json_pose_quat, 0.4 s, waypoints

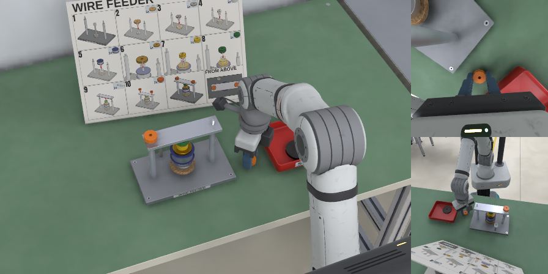R 527 -174 870, 0 0 -100, 51 -86 0, 29. Camera -191 506 2099, 52 -39 -76, -59 -81 2
{"arm": {"position": [0.527, -0.174, 0.870], "rotation": [0.000, 0.965, 0.264, -0.002], "gripper": 0.029}}

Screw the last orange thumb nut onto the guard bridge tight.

{"arm": {"position": [0.527, -0.173, 0.900], "rotation": [0.001, 0.920, 0.391, -0.002], "gripper": 0.000}}
